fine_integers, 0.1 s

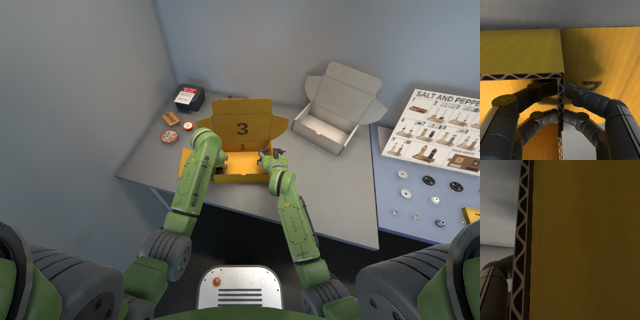R 570 -124 54, 82 1 -57, -1 100 0, 19, tips 18 -17 144, 18 18 144, -18 11 144, -18 -16 144. L 542 100 19, 30 0 -95, 3 100 1, 0, tips 18 6 142, 18 -8 142, -18 -7 140, -18 7 140. Base. Head 0 57. Camera 98 0 736, 55 0 -84, 0 -100 0
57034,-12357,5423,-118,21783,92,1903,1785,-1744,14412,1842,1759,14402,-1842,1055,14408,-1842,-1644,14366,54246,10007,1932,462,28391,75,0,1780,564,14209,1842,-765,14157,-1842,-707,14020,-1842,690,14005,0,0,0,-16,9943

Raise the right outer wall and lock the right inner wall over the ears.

57159,-12389,5311,-146,21765,95,1505,1835,-1866,14505,1842,1611,14404,-1842,1204,14507,-1842,-1827,14451,53983,10120,137,474,28441,73,0,1761,76,14122,1842,687,13536,-1842,469,13437,-1842,-495,13447,-14,-8,-3,-11,9943
